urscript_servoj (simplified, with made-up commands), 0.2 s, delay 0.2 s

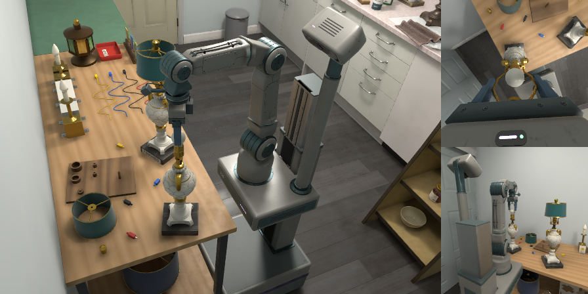R joints -13 -3 0 88 0 95 35, 415 85 448, 0 0 -100, -37 -93 0, 84. Torso joints 450. Base. Camera 708 940 1204, -34 -66 -67, -91 41 5
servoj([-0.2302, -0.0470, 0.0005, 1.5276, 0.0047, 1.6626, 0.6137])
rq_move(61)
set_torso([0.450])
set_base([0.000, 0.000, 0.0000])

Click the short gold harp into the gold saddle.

servoj([-0.2288, -0.0538, 0.0005, 1.5819, 0.0044, 1.6150, 0.6123])
rq_move(74)
set_base([0.000, 0.000, 0.0001])
